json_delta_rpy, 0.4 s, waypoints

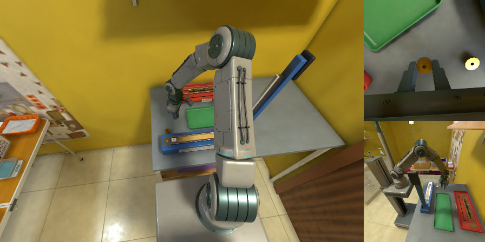R 551 94 51, 0 0 -100, -88 48 0, 25. Base. Head -8 54. Camera -4 140 760, 58 -8 -81, -14 -99 0

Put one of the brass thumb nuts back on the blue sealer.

{"arm": {"position": {"x": -94.9, "y": -106.2, "z": 53.1}, "grip": 0.10}}
